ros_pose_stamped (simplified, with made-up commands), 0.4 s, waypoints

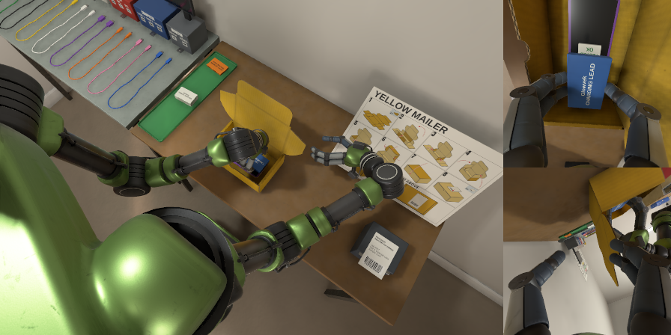R 584 -221 944, -13 93 -35, -94 0 34, 65, tips 0 -42 145, 12 41 147, -12 41 146. L 445 -61 869, 0 2 -100, 100 1 0, 50, tips 0 33 145, 12 -34 147, -12 -34 146. Base. Camera 135 -301 1757, 29 24 -93, 61 -79 -2
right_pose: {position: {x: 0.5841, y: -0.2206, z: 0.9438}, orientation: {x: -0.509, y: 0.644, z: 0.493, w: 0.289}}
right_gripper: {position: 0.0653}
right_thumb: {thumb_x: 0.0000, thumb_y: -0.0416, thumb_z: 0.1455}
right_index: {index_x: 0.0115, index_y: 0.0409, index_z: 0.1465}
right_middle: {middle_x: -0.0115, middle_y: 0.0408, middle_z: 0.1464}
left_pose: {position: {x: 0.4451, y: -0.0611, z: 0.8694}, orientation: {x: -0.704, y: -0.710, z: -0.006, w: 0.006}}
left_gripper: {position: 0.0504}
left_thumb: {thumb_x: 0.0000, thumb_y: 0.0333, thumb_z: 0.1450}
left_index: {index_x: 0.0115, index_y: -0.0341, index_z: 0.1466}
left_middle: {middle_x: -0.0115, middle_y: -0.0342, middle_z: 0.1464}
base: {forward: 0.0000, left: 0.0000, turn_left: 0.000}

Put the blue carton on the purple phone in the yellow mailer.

right_pose: {position: {x: 0.5840, y: -0.2202, z: 0.9439}, orientation: {x: -0.509, y: 0.644, z: 0.493, w: 0.289}}
right_gripper: {position: 0.0658}
right_index: {index_x: 0.0115, index_y: 0.0407, index_z: 0.1467}
right_middle: {middle_x: -0.0115, middle_y: 0.0415, middle_z: 0.1465}
left_pose: {position: {x: 0.4439, y: -0.0658, z: 0.8303}, orientation: {x: -0.709, y: -0.706, z: 0.001, w: 0.000}}
left_gripper: {position: 0.0355}
left_thumb: {thumb_x: 0.0000, thumb_y: 0.0208, thumb_z: 0.1422}
left_index: {index_x: 0.0115, index_y: -0.0226, index_z: 0.1448}
left_middle: {middle_x: -0.0115, middle_y: -0.0227, middle_z: 0.1446}
